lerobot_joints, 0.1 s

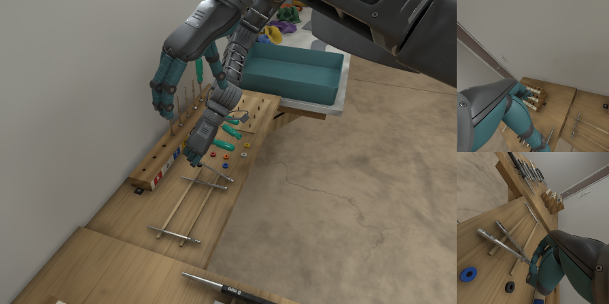R joints -10 46 -33 122 -3 -55 16, 402 -229 50, 21 -33 -92, 84 54 0, 0, tips 18 37 106, 20 53 108, 7 44 63, -10 42 56. L joints 91 23 -78 108 58 -96 79, 514 -7 422, 0 0 -100, -100 0 0, 96, tips 15 12 123, 21 -106 124, 4 -106 125, -13 -107 122. Torso joints 617. Base. Camera 733 369 667, -46 -60 -65, -79 61 0
{"right_j1.pos": -10.2, "right_j2.pos": 45.6, "right_j3.pos": -33.1, "right_j4.pos": 122.4, "right_j5.pos": -2.8, "right_j6.pos": -54.5, "right_j7.pos": 16.4, "right_grip.pos": 0, "right_thumb_x.pos": 17.9, "right_thumb_y.pos": 36.9, "right_thumb_z.pos": 105.9, "right_index_x.pos": 19.7, "right_index_y.pos": 52.6, "right_index_z.pos": 107.7, "right_middle_x.pos": 6.8, "right_middle_y.pos": 44.2, "right_middle_z.pos": 63.1, "right_ring_x.pos": -9.9, "right_ring_y.pos": 42.4, "right_ring_z.pos": 56.3, "left_j1.pos": 91.2, "left_j2.pos": 23.1, "left_j3.pos": -77.8, "left_j4.pos": 107.6, "left_j5.pos": 57.8, "left_j6.pos": -96.4, "left_j7.pos": 79.0, "left_grip.pos": 100, "left_thumb_x.pos": 15.1, "left_thumb_y.pos": 12.0, "left_thumb_z.pos": 123.1, "left_index_x.pos": 21.1, "left_index_y.pos": -105.7, "left_index_z.pos": 124.2, "left_middle_x.pos": 4.0, "left_middle_y.pos": -106.3, "left_middle_z.pos": 125.3, "left_ring_x.pos": -12.5, "left_ring_y.pos": -106.9, "left_ring_z.pos": 121.6, "t1.pos": 616.7, "forward.pos": 0.0, "left.pos": 0.0, "turn_left.pos": 0.0}

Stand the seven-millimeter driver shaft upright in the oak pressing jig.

{"right_j1.pos": -11.7, "right_j2.pos": 38.7, "right_j3.pos": -40.0, "right_j4.pos": 126.4, "right_j5.pos": -28.9, "right_j6.pos": -66.3, "right_j7.pos": 14.2, "right_grip.pos": 0, "right_thumb_x.pos": 18.7, "right_thumb_y.pos": 41.9, "right_thumb_z.pos": 103.2, "right_index_x.pos": 19.8, "right_index_y.pos": 48.2, "right_index_z.pos": 105.1, "right_middle_x.pos": 6.8, "right_middle_y.pos": 44.3, "right_middle_z.pos": 63.0, "right_ring_x.pos": -9.9, "right_ring_y.pos": 42.5, "right_ring_z.pos": 56.2, "left_j1.pos": 91.2, "left_j2.pos": 23.1, "left_j3.pos": -77.8, "left_j4.pos": 107.6, "left_j5.pos": 57.8, "left_j6.pos": -96.4, "left_j7.pos": 79.0, "left_grip.pos": 100, "left_thumb_x.pos": 15.1, "left_thumb_y.pos": 12.0, "left_thumb_z.pos": 123.1, "left_index_x.pos": 21.1, "left_index_y.pos": -105.7, "left_index_z.pos": 124.2, "left_middle_x.pos": 4.0, "left_middle_y.pos": -106.3, "left_middle_z.pos": 125.3, "left_ring_x.pos": -12.5, "left_ring_y.pos": -106.9, "left_ring_z.pos": 121.6, "t1.pos": 616.7, "forward.pos": 0.0, "left.pos": 0.0, "turn_left.pos": 0.0}
